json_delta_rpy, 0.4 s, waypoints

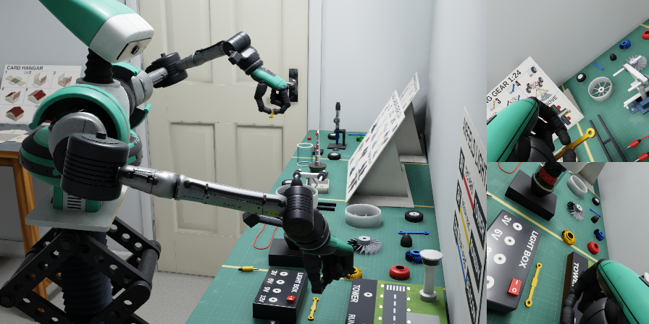R 520 -428 73, 8 -6 -99, 53 85 0, 0, tips 17 40 107, 19 52 108, 6 43 74, -10 40 66, -21 39 60. L 480 210 267, 0 -1 -100, -96 26 -1, 0, tips 18 -35 106, 19 -55 107, 7 -45 63, -10 -43 56, -22 -42 51. Base. Camera 355 -1382 617, 2 96 -29, 100 -3 -2

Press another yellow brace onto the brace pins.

{"right": {"position": {"x": -15.0, "y": 12.1, "z": -35.7}, "rotation": {"roll": 0.0, "pitch": 0.0, "yaw": -0.1}, "thumb": {"thumb_x": 0.2, "thumb_y": 1.7, "thumb_z": -1.8}, "index": {"index_x": 1.1, "index_y": -3.3, "index_z": -2.2}, "middle": {"middle_x": 0.1, "middle_y": 0.1, "middle_z": -5.5}, "ring": {"ring_x": 0.0, "ring_y": 0.5, "ring_z": -3.7}, "little": {"little_x": -0.1, "little_y": 0.5, "little_z": -3.3}}, "left": {"position": {"x": 0.1, "y": -0.1, "z": 0.0}, "thumb": {"thumb_x": -0.3, "thumb_y": -4.5, "thumb_z": -2.5}, "index": {"index_x": 1.0, "index_y": 4.8, "index_z": -3.2}, "middle": {"middle_x": 0.0, "middle_y": -0.1, "middle_z": 0.0}, "ring": {"ring_x": -0.1, "ring_y": -0.2, "ring_z": -0.3}, "little": {"little_x": 0.3, "little_y": -0.1, "little_z": 0.1}}}
